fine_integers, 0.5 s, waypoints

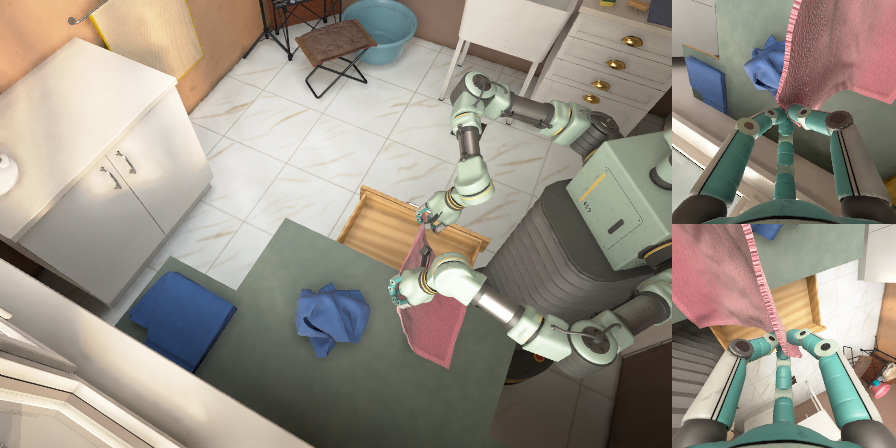R 530 -125 1148, 27 -19 -94, 6 -98 21, 1, tips 0 -7 148, 8 6 148, -7 3 148. L 673 65 1148, 34 -23 -91, -94 -13 -32, 1, tips 0 15 146, 3 -2 148, -7 -1 147. Base. Camera 906 403 2183, -10 -48 -87, -98 21 0
53005,-12534,114783,29081,1327,3902,74,0,-739,14756,843,572,14843,-676,334,14838,67271,6497,114849,-22236,20364,-6451,61,0,1467,14588,274,-249,14767,-651,-67,14738,0,0,0

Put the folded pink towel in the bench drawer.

52990,-12508,113268,29080,1331,3903,4804,0,2395,12498,-3072,-1814,11077,3183,-1785,11068,67238,6512,113311,-22237,20367,-6446,4241,0,-1395,12756,-3347,1954,11017,3022,1743,11191,-6,-4,0
